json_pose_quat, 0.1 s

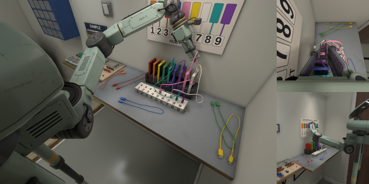R 784 -191 250, 0 -63 -78, -100 0 0, 12. Base. Camera 168 -330 534, 58 47 -66, 60 -80 -4
{"arm": {"position": [0.784, -0.191, 0.250], "rotation": [0.237, 0.666, -0.668, 0.235], "gripper": 0.012}, "base": [0.000, 0.000, 0.000]}

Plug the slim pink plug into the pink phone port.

{"arm": {"position": [0.790, -0.191, 0.221], "rotation": [0.235, 0.669, -0.663, 0.239], "gripper": 0.007}}
